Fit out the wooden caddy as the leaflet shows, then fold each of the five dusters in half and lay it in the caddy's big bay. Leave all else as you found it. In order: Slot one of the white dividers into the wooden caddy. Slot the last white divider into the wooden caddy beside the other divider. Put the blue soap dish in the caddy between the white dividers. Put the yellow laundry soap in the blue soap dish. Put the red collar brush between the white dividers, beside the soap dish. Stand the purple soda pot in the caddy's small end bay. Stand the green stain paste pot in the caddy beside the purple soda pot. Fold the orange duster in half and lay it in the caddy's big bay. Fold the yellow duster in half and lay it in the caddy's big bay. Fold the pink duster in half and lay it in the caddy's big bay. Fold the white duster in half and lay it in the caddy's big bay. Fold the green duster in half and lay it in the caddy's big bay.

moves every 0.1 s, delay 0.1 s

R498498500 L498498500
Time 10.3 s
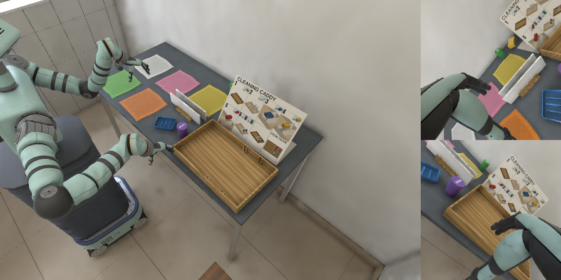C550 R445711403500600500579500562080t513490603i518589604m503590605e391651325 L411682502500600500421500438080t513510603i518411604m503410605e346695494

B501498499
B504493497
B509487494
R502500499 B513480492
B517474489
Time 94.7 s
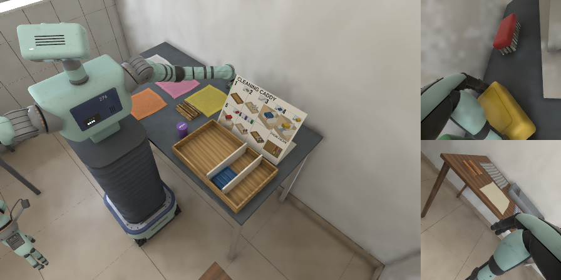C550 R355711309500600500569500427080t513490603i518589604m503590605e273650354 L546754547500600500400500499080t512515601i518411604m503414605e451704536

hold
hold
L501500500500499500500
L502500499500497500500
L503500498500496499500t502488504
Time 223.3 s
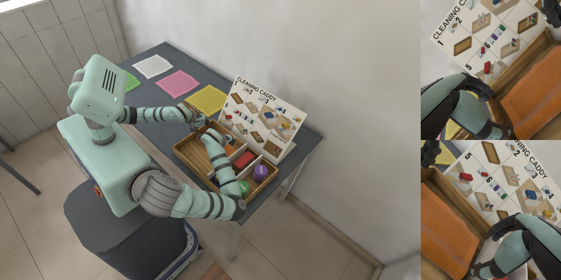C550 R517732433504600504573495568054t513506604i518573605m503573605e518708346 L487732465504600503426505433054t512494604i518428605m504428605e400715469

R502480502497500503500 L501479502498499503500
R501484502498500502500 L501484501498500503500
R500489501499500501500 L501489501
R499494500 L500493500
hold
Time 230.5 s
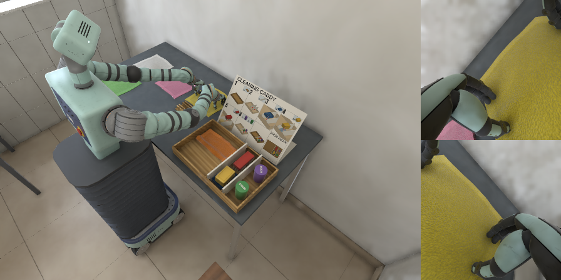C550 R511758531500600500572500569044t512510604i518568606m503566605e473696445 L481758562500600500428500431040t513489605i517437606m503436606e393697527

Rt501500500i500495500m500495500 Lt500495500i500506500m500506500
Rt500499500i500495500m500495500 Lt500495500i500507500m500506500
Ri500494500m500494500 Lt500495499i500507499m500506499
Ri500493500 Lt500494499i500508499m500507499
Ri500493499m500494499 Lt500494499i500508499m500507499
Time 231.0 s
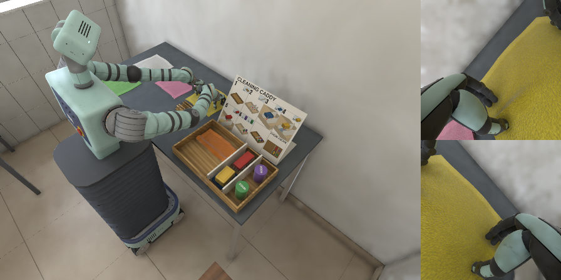C550 R511758531500600500572500569040t512510604i518562606m503563606e473696445 L481758562500600500428500431027t513484604i517445606m504443605e393697527

Ri500492499m500493499 Lt500495500
Ri500493499 Lt500496500i500505500m500505500
Rm500495500 Lt500496500i500506500m500505500
Ri500495500m500495500 Lt500495500i500506500m500505500
Ri500495500m500495500 Lt500494500i500507499m500506499
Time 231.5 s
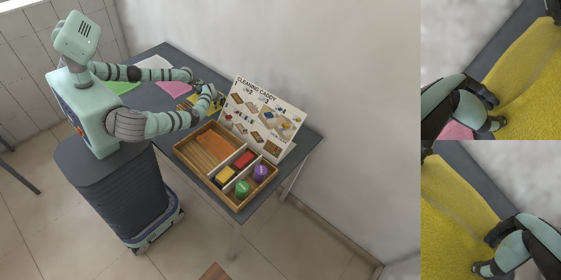C550 R511758531500600500572500569033t512510604i518556605m503557606e473696445 L481758562500600500428500431017t513480604i518451606m503449606e393697527

Ri500495500m500494500 Lt500494500i500508499m500506500
Ri500493500m500494500 Lt500494500i500508499m500506500
Ri500493499m500494499 Lt500493500i500503499m500506500
Ri500493499m500493499 Lt500492499m500507499
Ri500492499m500493499 Lt500496499m500508499
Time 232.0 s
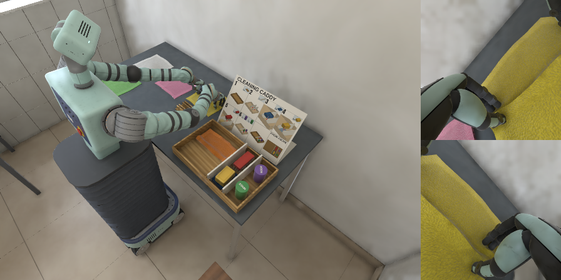C550 R511758531500600500572500569027t512510604i518549606m503550606e473696445 L481758562500600500428500431009t513476606i518455606m503455607e393697527

Rm500494500 Lt501489497i499506498m500505497
Ri500494500m500494500 Lt502478493i499514495m501508495
Ri500493499m500494500 Lt503468487i498520491m501510493
Ri500493498m501493499 Lt504467485i497520490m501511494
Rt500504500i500495499
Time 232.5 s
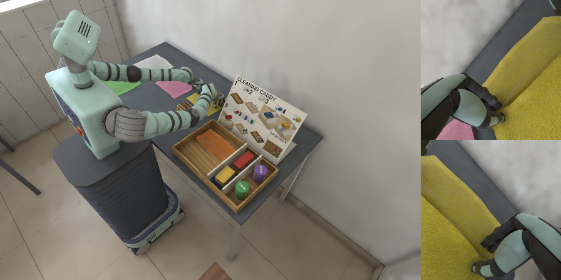C550 R511758531500600500572500569019t512510604i518541605m503543606e473696445 L481758562500600500428500431003t512474605i518459605m502457605e393697527

Rt501517498i499493497m501495497 Lt504467485i497518490
R499500498t502528494i498487494m501492496
Rt503534489i497482490m501489494 Li497519490m500512494
Rt503529490i497483490
Rt503530489i497483490m500490495
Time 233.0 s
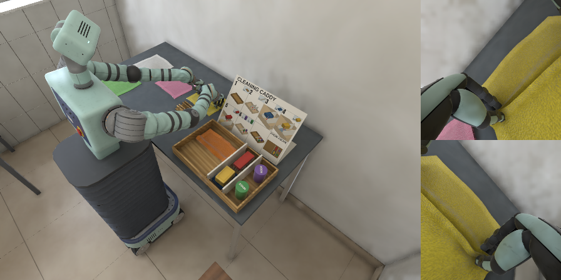C550 R511758530500600500572500569004t513520604i517536603m504537604e473696445 L481758562500600500428500431003t513474605i518459605m504457606e394697527

Lt504466485
Rt503531488
R500499498m501492495
R500496499t503531488 L499497500t504466484i497520489m501513493
R500493499 L499494500
R500489499t503531488 L498490499
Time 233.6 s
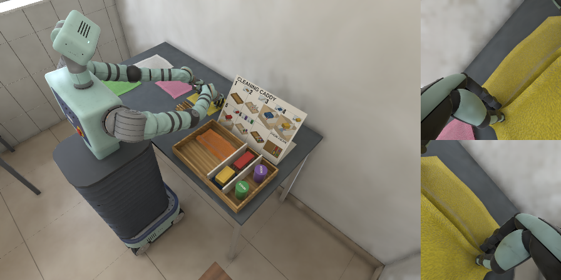C550 R511757530500600500572500569003t513521604i518536603m504536604e474696444 L481757562500600500428500431003t513474605i518459605m503458606e393697528

R499486498 L498486499
R498484498t503531488 L498484499
R498484498 L498484499
R499482498e507493498 L498482499e498494507
R499480498t503531488 L498479498
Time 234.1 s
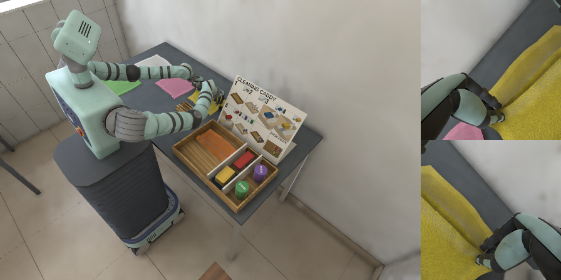C550 R511750530500600500572500569002t513521604i518537604m504536604e477695442 L481750562500600500428500431002t513474605i518459605m503458606e391697531

R498476498 L498476498
R497473498 L497473499
R498471498 L497472498
R498471498 L498472498
R498474498 L498474498
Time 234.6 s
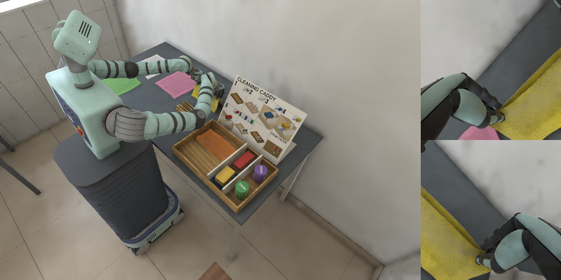C550 R511736530500600500572500569002t513522604i518537604m504536604e481692439 L480737561500600500428500431002t513474605i518459605m503458606e389694535

R499477498 L498477498
R499481498 L498481498
R498484498 L498484499
R499487498 L499487499
R499491499 L499491499
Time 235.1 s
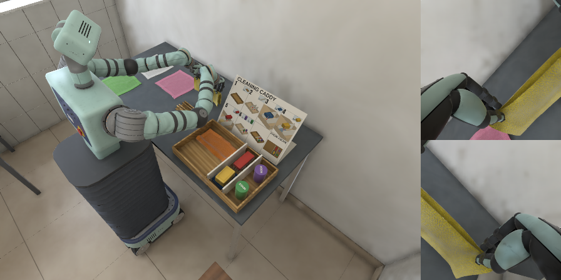C550 R510726529500600500572500569002t513522604i518537604m504536604e483689439 L480726561500600500428500431002t513474605i518459605m503458606e389692536

R499495499 L498495499
hold
L499498499
hold
hold
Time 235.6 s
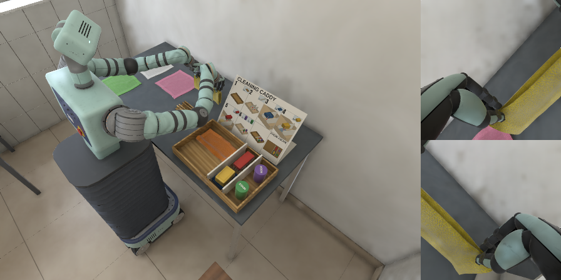C550 R510725529500600500572500569002t513522604i518537604m504536604e483689439 L480725561500600500428500431002t513474605i518459605m503458606e389692536

hold
hold
L498498499
hold
hold
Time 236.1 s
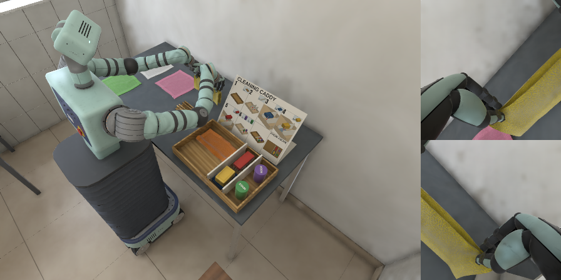C550 R510725529500600500572500569002t513522604i518537604m504536604e483689439 L480725561500600500428500431002t513474605i518459605m503458606e389692537

hold
hold
hold
hold
hold
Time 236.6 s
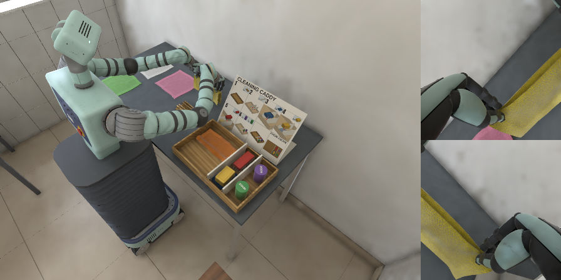C550 R510725529500600500572500569002t513522604i518537604m504536604e483689439 L480725561500600500428500431002t513474605i518459605m503458606e389692537

hold
hold
hold
L498498499
R496497496 L496498497
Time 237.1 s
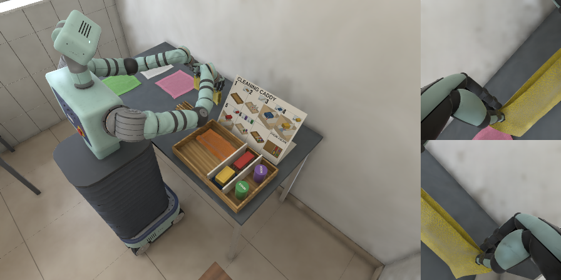C550 R510725529500600500572500569002t513522604i518537604m504536604e483689439 L480725561500600500428500431002t513474605i518459605m503458606e389692537

R494496494 L494497495
R491496492 L491495492
R489495489 L489495489
R487494486 L486495487
R484493484e505504488 L484493485e489507503
